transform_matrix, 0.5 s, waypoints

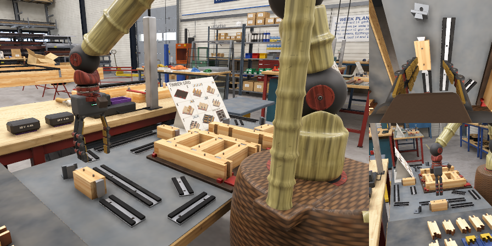R 501 381 131, 0 -1 -100, 20 -98 1, 68. Base. Camera -278 592 436, 78 -56 -27, -58 -82 0
matrix: 0.979 0.202 -0.005 0.501 0.202 -0.979 -0.007 0.381 -0.006 0.006 -1.000 0.131; gripper: 0.068
base: 0.000 0.000 0.000

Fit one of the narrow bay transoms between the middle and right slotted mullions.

matrix: 0.974 0.225 -0.002 0.503 0.225 -0.974 0.000 0.408 -0.002 0.000 -1.000 0.105
